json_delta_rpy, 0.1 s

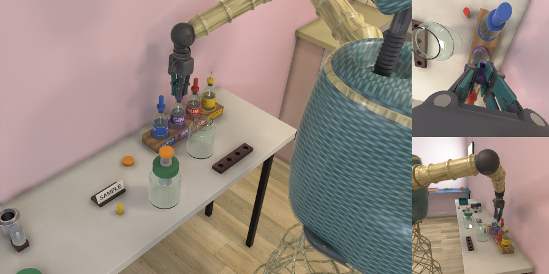R 733 -226 205, 0 0 -100, 98 -20 0, 13. Base. Camera -40 1032 1197, 35 -69 -63, -85 -51 8

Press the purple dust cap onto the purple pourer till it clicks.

{"arm": {"position": {"x": 0.1, "y": -0.1, "z": -1.7}, "rotation": {"roll": -0.1, "pitch": -0.2, "yaw": 0.0}, "grip": 0.33}}
